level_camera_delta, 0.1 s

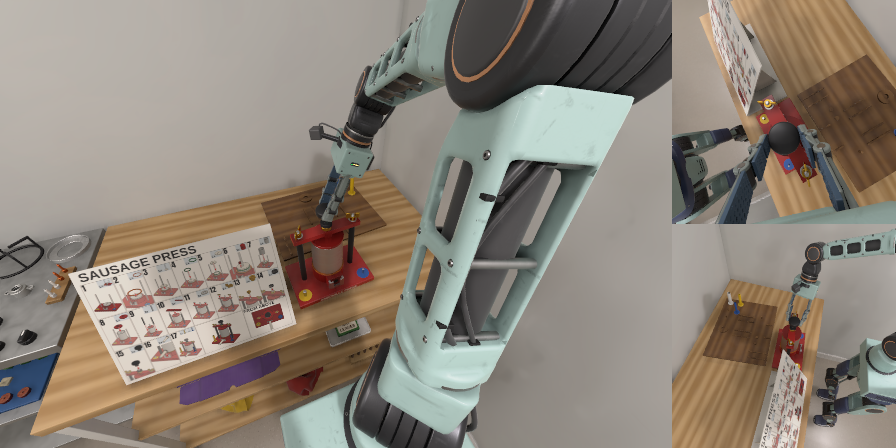R -21 415 488, -34 94 -5, -16 -1 99, 49. Base. Camera 709, 0 70 71, 100 0 0

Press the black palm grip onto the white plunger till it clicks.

R500508500500500500492 B500500500
